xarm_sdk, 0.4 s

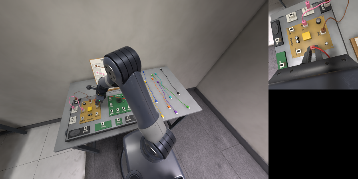R 449 328 102, 0 50 -87, 100 -1 -1, 15. Base. Head -15 51. Camera 15 135 722, 61 -16 -78, -26 -97 0
arm.set_servo_cartesian([449.1, 328.0, 101.9, -179.6, -29.7, 89.3])
arm.set_gripper_position(114)
base.move(0.0, 0.0, 0.0)
head.move(-15.0, 50.9)

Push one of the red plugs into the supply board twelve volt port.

arm.set_servo_cartesian([449.3, 326.5, 100.7, -179.5, -29.7, 89.3])
arm.set_gripper_position(4)
base.move(0.1, 0.0, 0.0)
head.move(-14.9, 50.9)
